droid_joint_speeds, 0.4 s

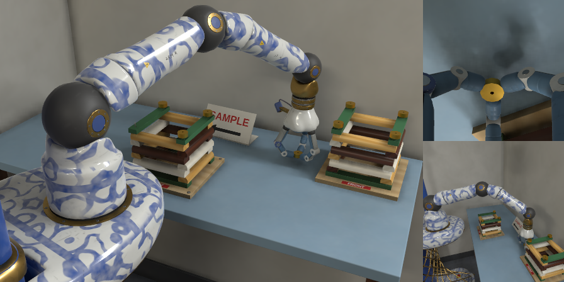R joints -2 71 -28 56 31 60 23, 664 -111 816, 0 0 -100, 68 -74 0, 20, tips 0 -19 132, 15 9 132, -15 9 132. Torso joints 563. Base. Camera -395 -641 1463, 70 55 -46, 61 -79 0

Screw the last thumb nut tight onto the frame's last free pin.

[-0.18, -0.56, 0.07, 0.60, -0.22, -0.05, -0.84, 0.96, 0.000, 0.000, 0.000, 0.000, 0.000, 0.000, 0.000, 0.000, 0.000, 0.003, 0.000, 0.000, 0.000]
